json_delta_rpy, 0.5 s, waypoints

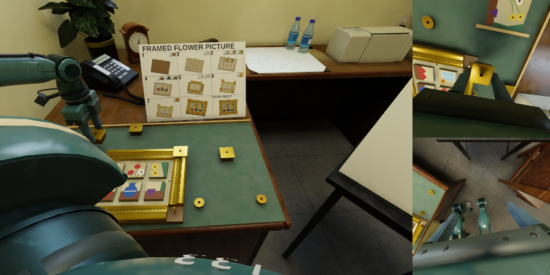R 373 -185 1047, 0 0 -100, 0 -100 0, 110. L 255 612 860, 0 1 -100, 79 61 0, 47. Base. Head 37 43. Camera 95 50 1273, 58 44 -68, 61 -80 0

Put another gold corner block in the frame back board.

{"right": {"position": {"x": 0.0, "y": 0.1, "z": 0.2}}, "left": {"position": {"x": -17.6, "y": -28.5, "z": -12.8}, "rotation": {"roll": -0.4, "pitch": -0.3, "yaw": 1.0}, "grip": 0.34}, "head": {"pan": -0.1, "tilt": 0.0}}
